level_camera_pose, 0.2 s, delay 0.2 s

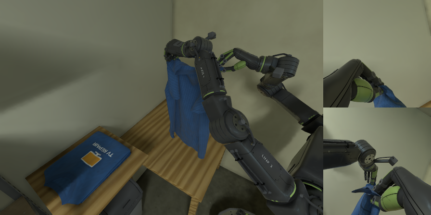R 231 261 608, -75 59 29, -47 -79 39, 1, tips 14 37 125, 21 52 126, 4 54 126, -12 47 122, -28 49 109. L 53 263 756, -13 79 60, 65 53 -55, 0, tips 14 -40 125, 22 -52 126, 5 -50 125, -13 -47 121, -28 -49 109. Base. Camera 1745, -1 60 80, 100 2 0
R558565402425559529453421539001t500500500i500500500m500500500r500500500l500500500 L513566439487579560565553445000t500500500i500500500m500500500r500500500l500500500 B500500500

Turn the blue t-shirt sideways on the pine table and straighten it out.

R558565402425559529453421539000t504535483i498480491m501490495r500501500 Lt505468485i496520491m500508496
